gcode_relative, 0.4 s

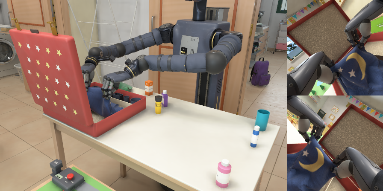R 719 -109 135, 34 27 -90, 70 56 44, 1, tips 15 36 124, 21 53 126, 4 52 128, -13 47 122, -27 49 109. L 688 18 134, 43 -9 -90, -88 18 -44, 0, tips 16 -34 124, 22 -51 126, 3 -46 125, -12 -47 122, -28 -49 109. Base. Camera 1171 861 533, -59 -71 -38, -77 64 0

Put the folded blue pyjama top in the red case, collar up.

T1 G91 G1 X21.4 Y4.6 Z-23.0 A0.0 B0.0 C0.0 S0.1
T2 G91 G1 X20.7 Y4.3 Z-23.5
